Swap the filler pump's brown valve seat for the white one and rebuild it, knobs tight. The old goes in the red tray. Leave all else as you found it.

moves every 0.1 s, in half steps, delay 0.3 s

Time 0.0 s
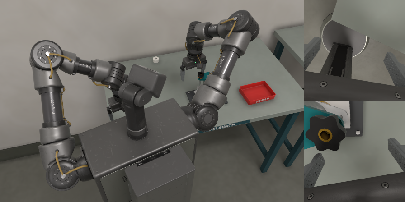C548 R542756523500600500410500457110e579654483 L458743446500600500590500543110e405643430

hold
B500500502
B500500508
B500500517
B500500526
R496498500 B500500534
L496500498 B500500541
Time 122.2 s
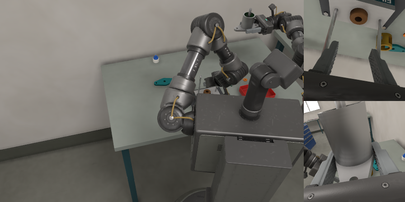C548 R604702553403500477477500597058e657698488 L564763512485577562403500477054e547659485

hold
hold
hold
hold
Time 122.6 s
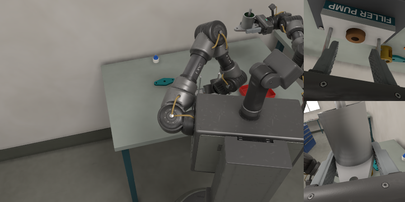C548 R604702553403500477477500597058e657698488 L564770512485577562403500477054e550665487

hold
L496500498
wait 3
L500506504
L499516511
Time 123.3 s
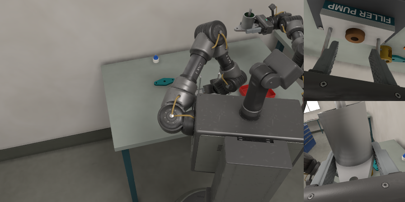C548 R604702552403500477477500597058e657698488 L563770512485577562403500477054e550665488

L495528518e491534520
L494534524e482546529
L493532521e480544528
L494524515
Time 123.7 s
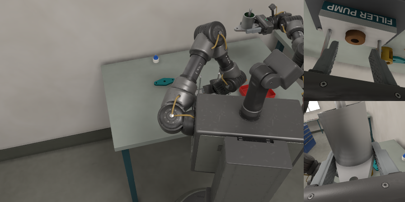C548 R604702552403500477477500597058e657698488 L563772513485577562403500477054e549666488

L497512505
L500502500502500501475
hold
L499498497500500500500
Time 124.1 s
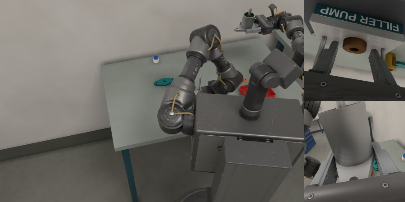C548 R604702553403500477477500597058e657698488 L562779517485577562403500477054e546675494

L498500499
L498500499
hold
L498498499
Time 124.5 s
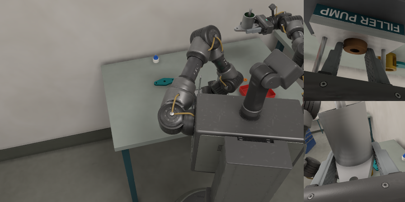C548 R604702553403500477477500597058e657698488 L562779517485577562403500477038e546675493

L498486499
L498468499
L499436497
L499408497
L501384498
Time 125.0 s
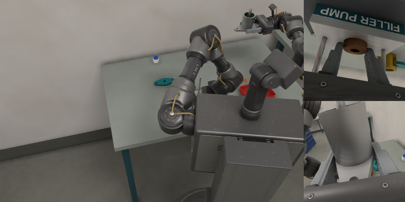C548 R604702553403500477477500597058e657698488 L562778517485577562403500477038e546674493

L501374498e452396458
L499376497e459390441
L501390498e467400434
L516412500500506500500e476428448
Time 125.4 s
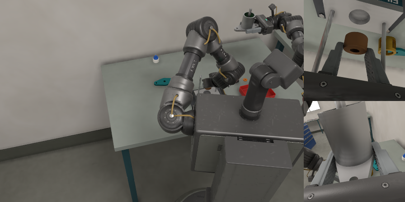C548 R604702553403500477477500597058e657698488 L562758517485577562403500477038e538655487

L536436501500514500500e483458468
L572464505500530500500
L604486506500544500500
L627506505501554498500
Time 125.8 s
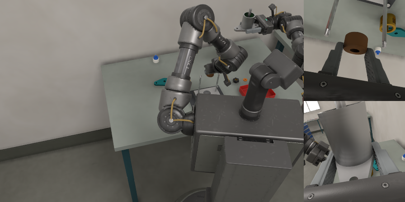C548 R604702552403500477477500597058e657698488 L564738517487577563402500480038e532639477

L631524505501556498500
L630544504501554498500
L623562503501552498500
L611578501501548498500
